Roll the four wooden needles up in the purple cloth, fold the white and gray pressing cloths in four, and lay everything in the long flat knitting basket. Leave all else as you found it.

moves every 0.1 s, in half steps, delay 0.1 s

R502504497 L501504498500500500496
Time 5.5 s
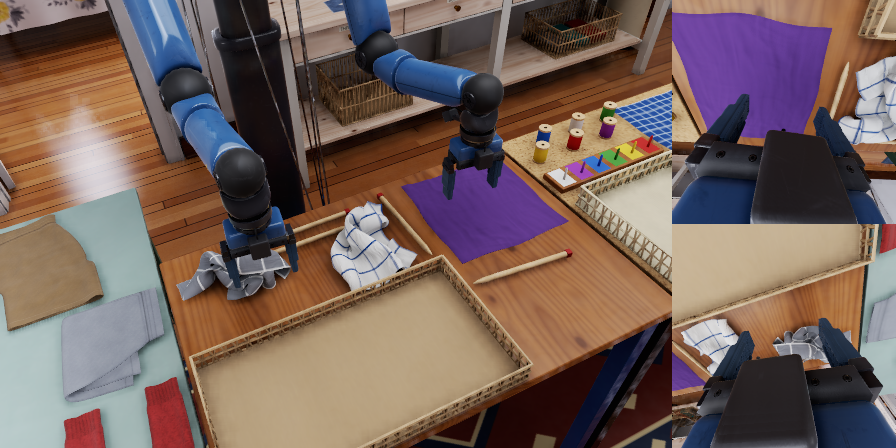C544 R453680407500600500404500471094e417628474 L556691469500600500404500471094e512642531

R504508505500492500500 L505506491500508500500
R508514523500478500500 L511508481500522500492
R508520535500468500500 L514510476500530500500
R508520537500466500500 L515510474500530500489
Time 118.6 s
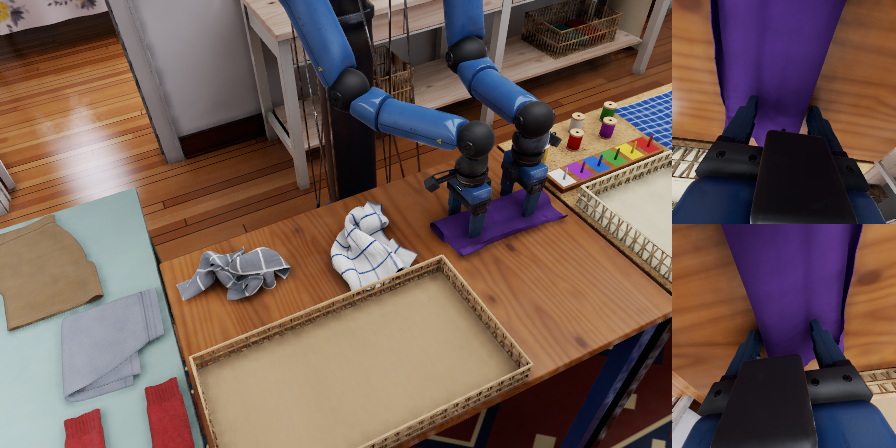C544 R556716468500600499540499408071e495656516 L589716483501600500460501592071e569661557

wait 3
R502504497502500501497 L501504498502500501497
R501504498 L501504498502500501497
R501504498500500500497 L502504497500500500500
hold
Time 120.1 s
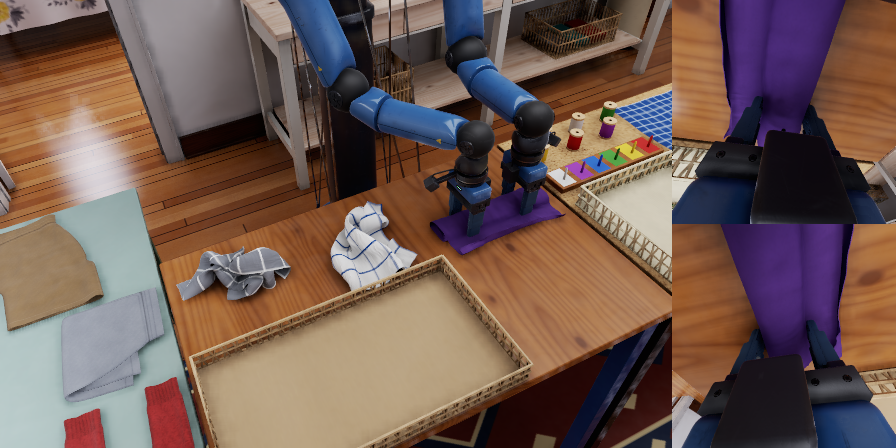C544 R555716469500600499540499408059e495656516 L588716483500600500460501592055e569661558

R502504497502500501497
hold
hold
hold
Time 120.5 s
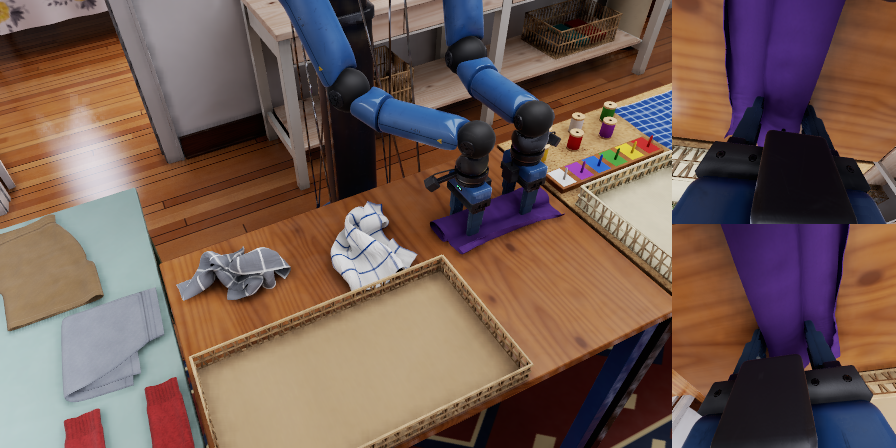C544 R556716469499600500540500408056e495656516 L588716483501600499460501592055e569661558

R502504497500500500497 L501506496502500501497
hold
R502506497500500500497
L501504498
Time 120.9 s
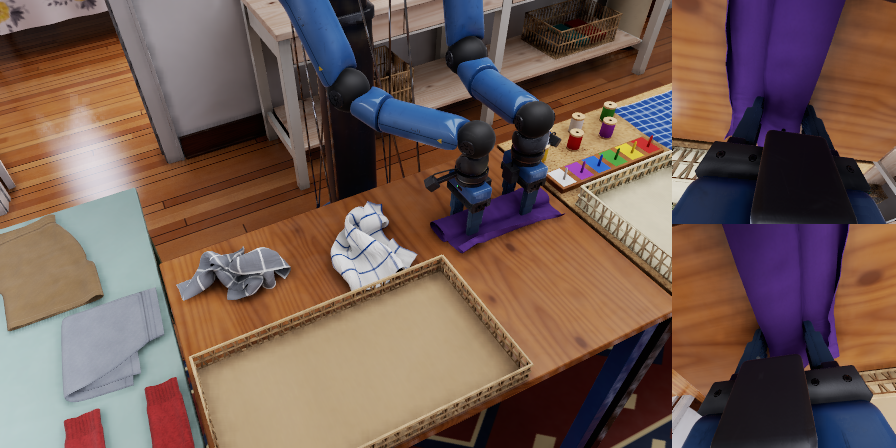C544 R556716469500600500540500408051e495656516 L588716483500600500460500592055e569661557

R501506498500500500497 L501504498500500500497
L501504498500500500497
hold
hold
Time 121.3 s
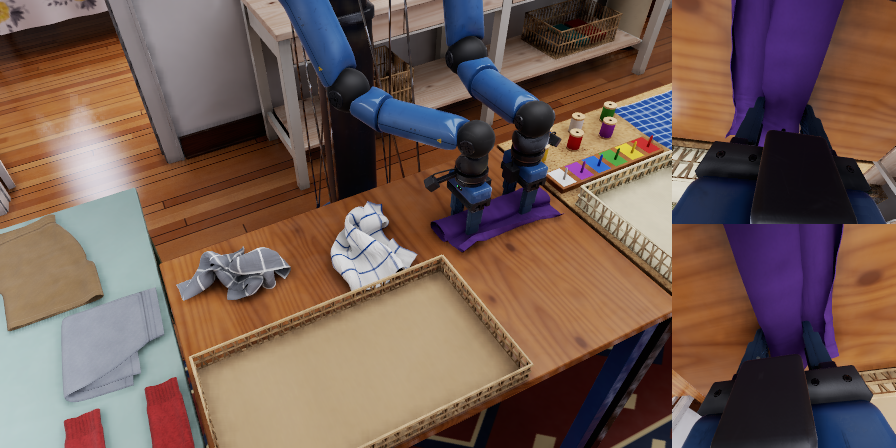C544 R556716469500600499540499408050e495656516 L588716483500600500460500592051e569661558

R502506497500500500497 L501506496500500500497
L501506496500500500497
R502506497500500500497 L502506497500500500497
R502506497502500501497 L502506497500500500497
R502506497502500501497 L500506497502500501497
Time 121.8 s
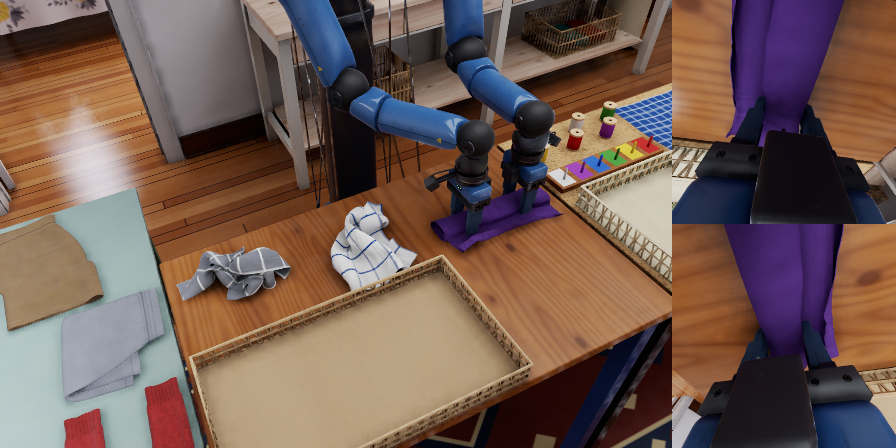C544 R556716469500600499540500408049e495656516 L589716483500600499460501592051e569661558

R502506497500500500497 L501506496502500501497
R502506497500500500497
R501506498500500500497 L501504498500500500497
R501506498500500500497 L501506498500500500497
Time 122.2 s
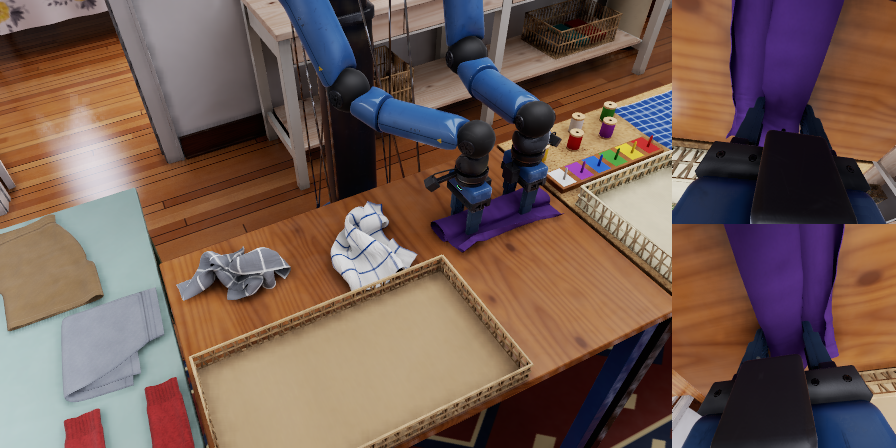C544 R556716469500600499540500408049e495656516 L588716483500600500460500592051e569661557

R502506497500500500497 L501506496500500500497
hold
R502506497500500500497
R502506497500500500497
R502504497502500501497 L501504498
R501496498502500501497 L501494498500500500497
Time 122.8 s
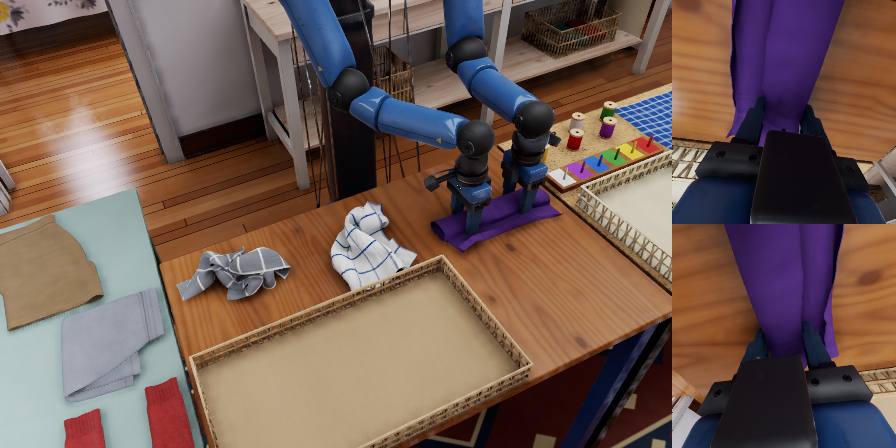C544 R555716469500600500540500408049e495656516 L588716483500600500460500592051e569661558

R500486500500500500497 L500486500500500500497
R500482500500500500497 L500482500500500500497
R503480500 L500480500500500500497
R504480498500500500497 L500480497500500500497
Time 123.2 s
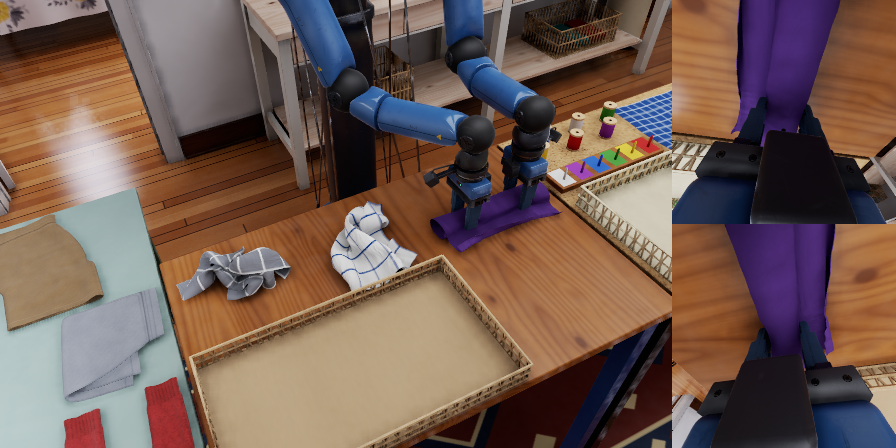C544 R555712469499600500540500408043e494656516 L588712484500600499460501592045e569661558

R501480498 L500480497502500501497
R502480497500500500497 L501480496502500501497
R502482497 L502482497500500500497
R502490497500500500497 L502490497500500500497
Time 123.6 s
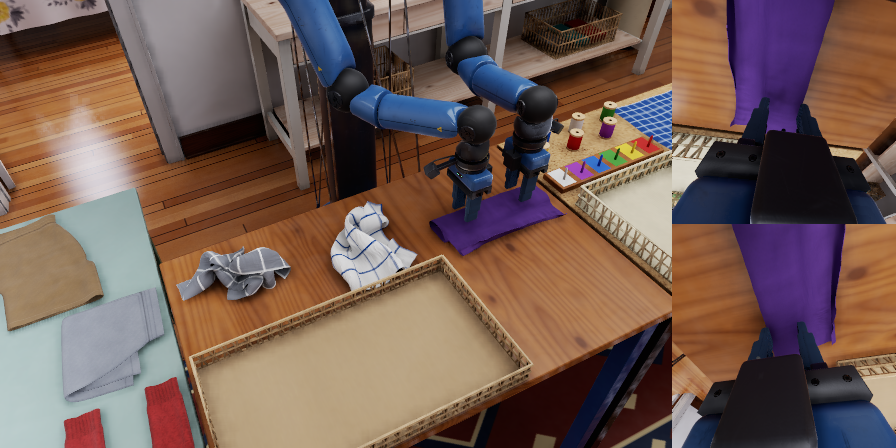C544 R555707469500600499540500408037e495656516 L588707484500600500460500592039e569661557

L501500498501500498497
R502504497500500500497 L500504497501500498497
L500506497500500500497
R502504497500500500497 L502504497500500500497
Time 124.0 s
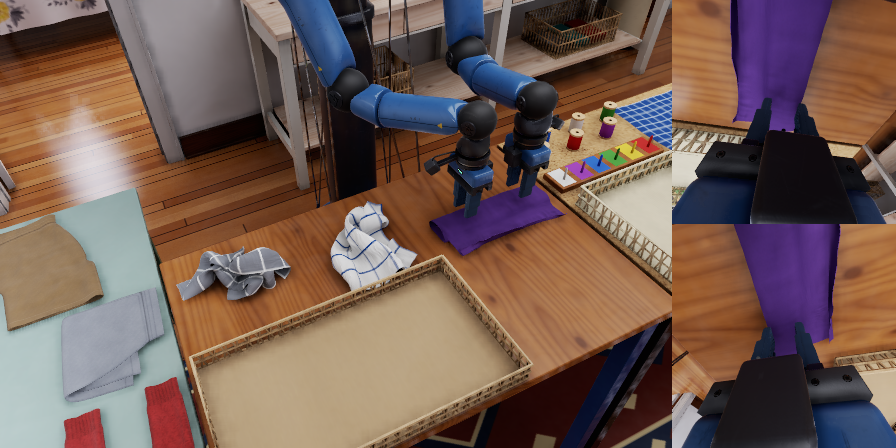C544 R555706469500600499540499408031e495656516 L588705484501600500460500592033e569661557

L501502498500500500497
R501504498500500500497 L500502497500500500497
L500504497500500500497
R502504497500500500497 L501506496500500500497
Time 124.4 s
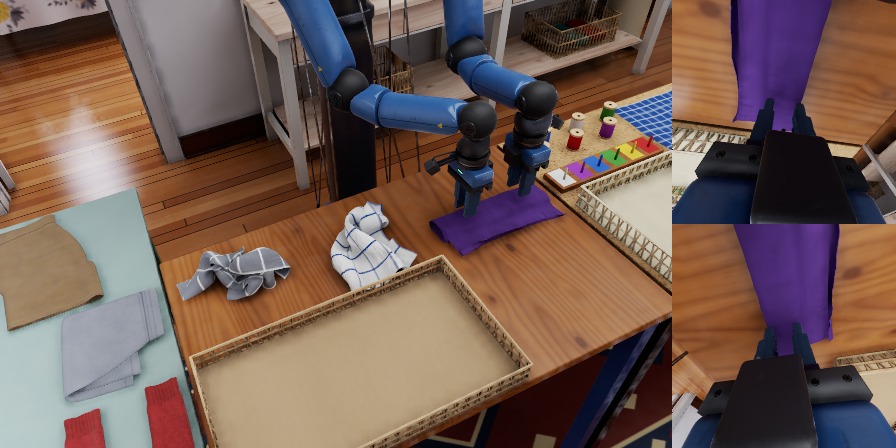C544 R555706469500600499540499408025e494656517 L588705484501600500460501592027e569661557

R502504497 L502506497500500500497
R502504497500500500497 L502504497500500500497
L501504498502500501497
R501504498500500500497 L500504497502500501497
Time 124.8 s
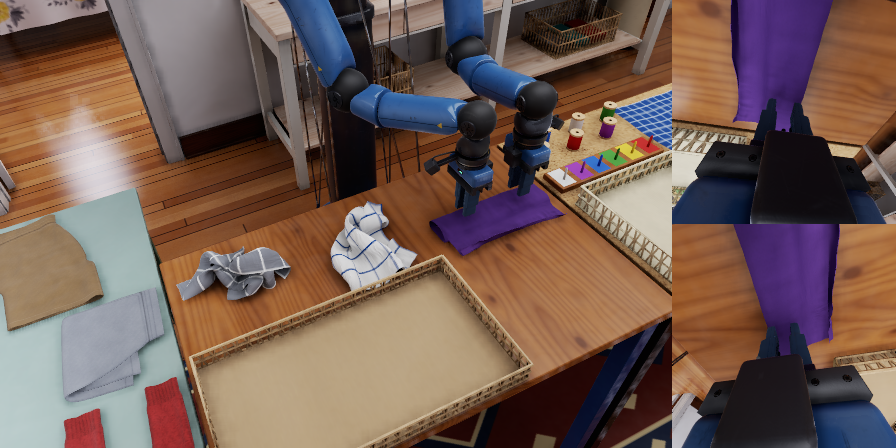C544 R555705469500600499540499408019e494656517 L588705484501600500460501592021e569661557

L500504497500500500497
R502504497502500501497 L500504497500500500497
L502504497500500500497
R502504497500500500497 L502504497500500500497
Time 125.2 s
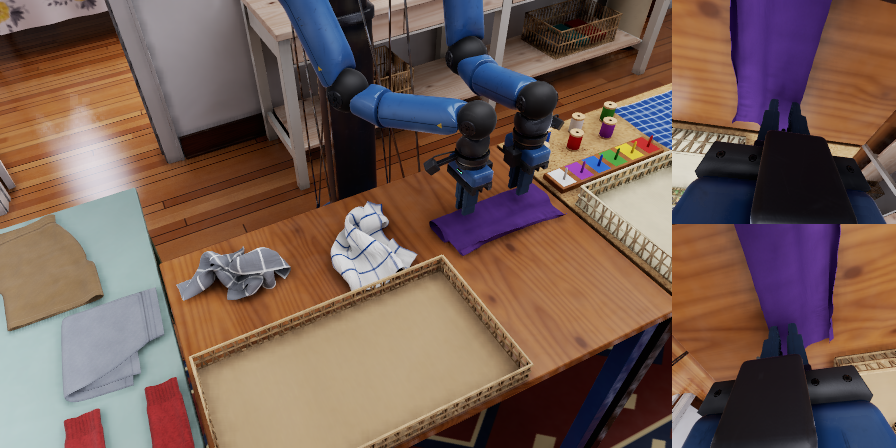C544 R555705469499600499540500408013e495656516 L588705484500600500460500592015e569661557

L502504497500500500497
R501504498500500500497 L500504497500500500497
L500504497500500500497
R502504497500500500497
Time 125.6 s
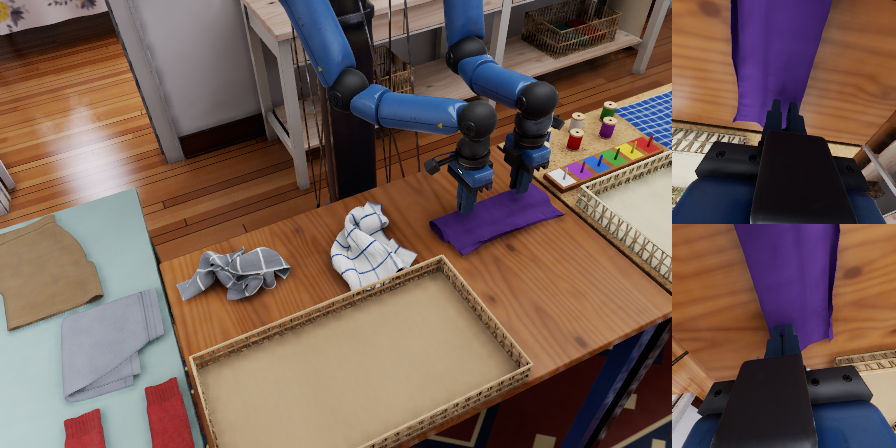C544 R555705469500600499540500408005e494656517 L588705484500600500460500592009e569661557

L502504497500500500497
hold
R502504497500500500525 L500504497500500500524
L500504497
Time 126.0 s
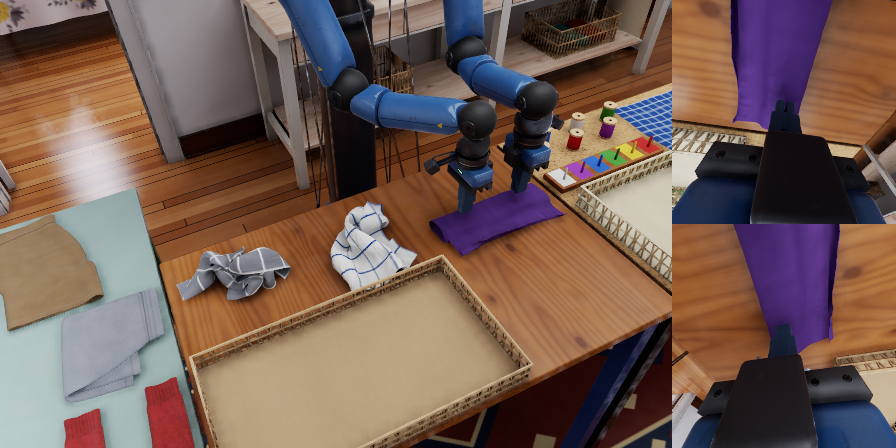C544 R555705469500600499540499408000e494656516 L588705484500600500460501592002e569661557

R501506498500500500540 L502506497500500500540
R501506498500500500540 L502506497502500501539
R502508497503500500540 L501508498502500501540
R502508497503500500540 L502508497500500500528
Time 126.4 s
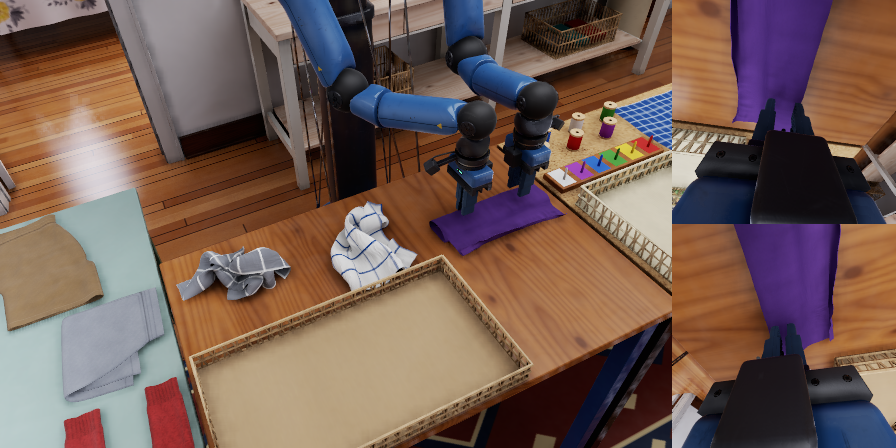C544 R555706469500600499540499408025e494656516 L588706484500600500460500592040e569661557

R502510497500500500540 L502510497500500500531
R501512498500500500532 L500510497
R501512498 L500512497
R502518497 L501518498
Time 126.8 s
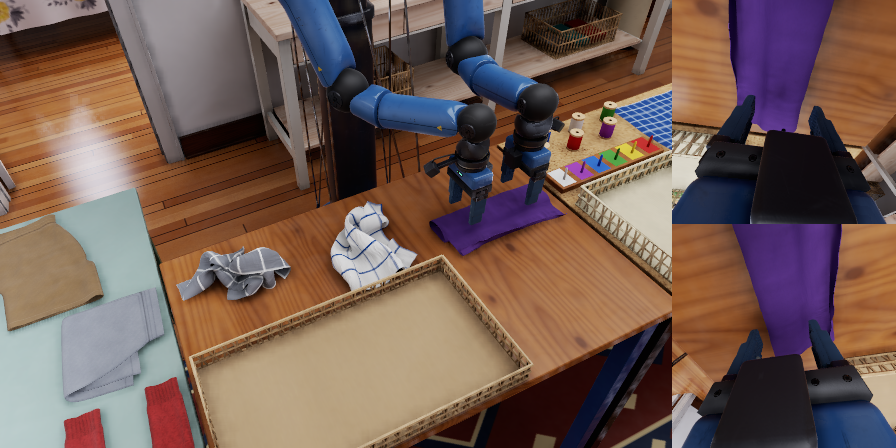C544 R555707469500600500540500408078e494656516 L588707484500600500460500592078e569661557

R502524497 L501526498
R502528497 L501530496
R502532497 L501530496
R502528497 L502528497
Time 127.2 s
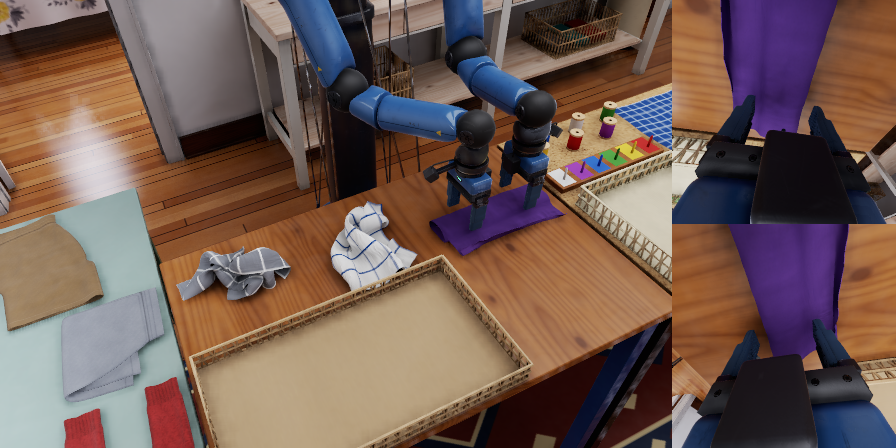C544 R555713469500600500540500408078e494656516 L588713484500600500460500592078e569661558

R501524498 L501524498
R501522498 L500522497
R502518497 L501518496
R502512497 L502512497
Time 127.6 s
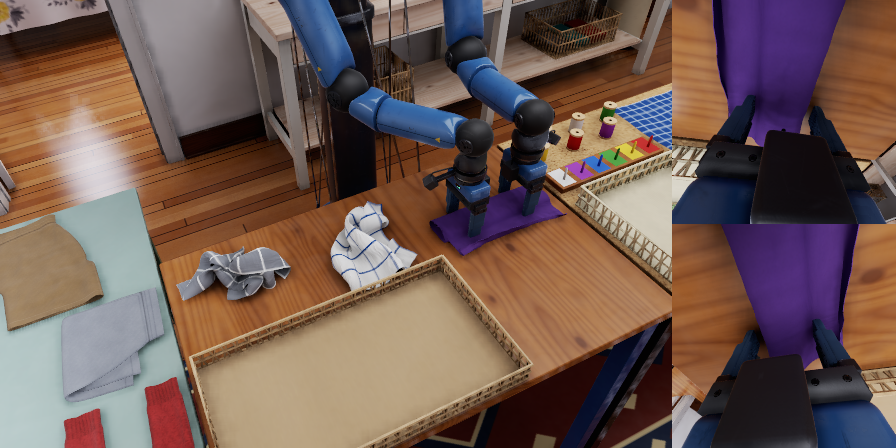C544 R555716469500600500540500408078e494656517 L588716484500600500460500592078e569661558

hold
hold
hold
R502506497500500500490 L500506497500500500490
hold
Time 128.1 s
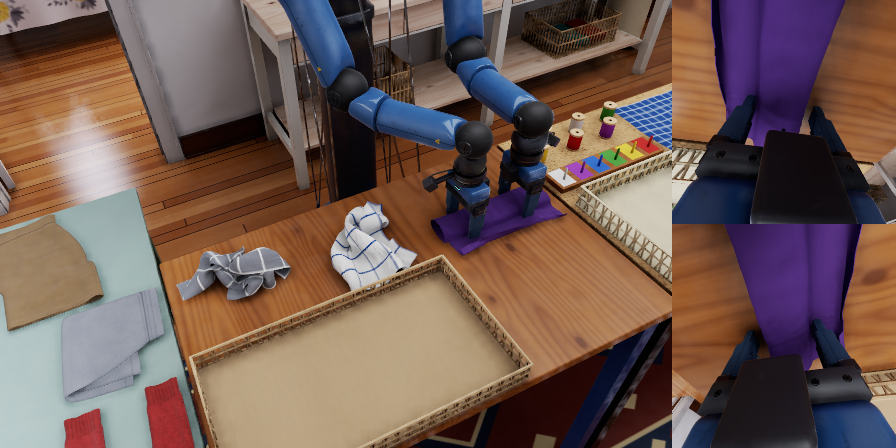C544 R555717469500600500540500408078e494656517 L588717484500600499460501592078e569662558

hold
hold
hold
hold
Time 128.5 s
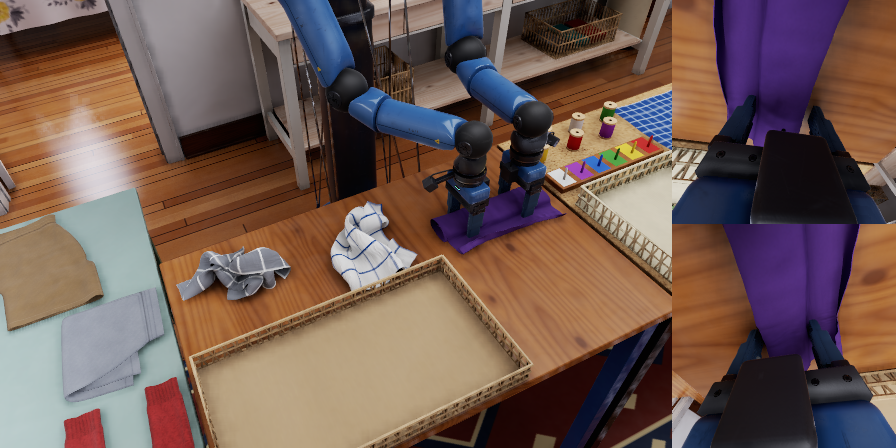C544 R555717469500600500540499408068e494656517 L588717484500600499460501592068e568662559

R502504497502500501491 L502504497502500501491
hold
hold
hold
